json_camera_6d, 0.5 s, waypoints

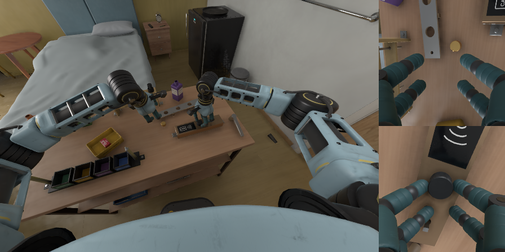R 66 -29 645, 0 57 82, -60 -66 46, 26, tips 19 -22 131, 19 20 132, -19 17 131, -19 -18 131. L -157 -68 557, 7 16 98, 33 93 -18, 41, tips 19 28 131, 19 -28 131, -19 -28 131, -19 28 131. Base. Camera 568, 0 -57 -82
{"right": {"position": [0.066, -0.029, 0.645], "rotation": [-0.799, 0.494, -0.343, -0.601, -0.657, 0.455], "gripper": 0.026, "thumb": [0.019, -0.022, 0.131], "index": [0.019, 0.020, 0.132], "middle": [-0.019, 0.017, 0.131], "ring": [-0.019, -0.018, 0.131]}, "left": {"position": [-0.157, -0.068, 0.557], "rotation": [0.940, -0.341, -0.015, 0.333, 0.926, -0.177], "gripper": 0.041, "thumb": [0.019, 0.028, 0.131], "index": [0.019, -0.028, 0.131], "middle": [-0.019, -0.028, 0.131], "ring": [-0.019, 0.028, 0.131]}, "base": [0.000, 0.000, 0.000]}

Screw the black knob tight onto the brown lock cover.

{"right": {"position": [0.069, -0.013, 0.634], "rotation": [-0.907, -0.344, 0.242, 0.421, -0.744, 0.519], "gripper": 0.006, "thumb": [0.019, -0.002, 0.123], "index": [0.019, -0.012, 0.115], "middle": [-0.019, -0.009, 0.118], "ring": [-0.019, 0.009, 0.117]}, "left": {"position": [-0.157, -0.068, 0.557], "rotation": [0.940, -0.341, -0.015, 0.333, 0.926, -0.177], "gripper": 0.041, "thumb": [0.019, 0.028, 0.130], "index": [0.019, -0.028, 0.131], "middle": [-0.019, -0.028, 0.131], "ring": [-0.019, 0.028, 0.131]}, "base": [0.000, 0.000, 0.000]}
